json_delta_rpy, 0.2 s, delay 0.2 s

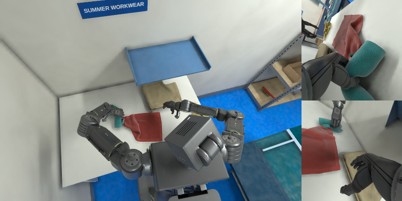R 458 -82 128, 0 0 -100, 73 68 0, 61, tips 12 2 105, 18 76 105, 3 76 105, -10 77 102, -23 78 91. L 503 304 42, 29 11 -95, 22 96 18, 22, tips 13 -22 104, 18 -57 105, 3 -56 105, -10 -51 102, -23 -53 92. Base. Camera 2 187 1214, 45 -12 -88, -15 -99 6

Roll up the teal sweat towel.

{"left": {"position": {"x": -1.8, "y": -4.1, "z": -1.7}, "rotation": {"roll": 0.4, "pitch": 0.0, "yaw": -3.2}, "grip": 0.26}}
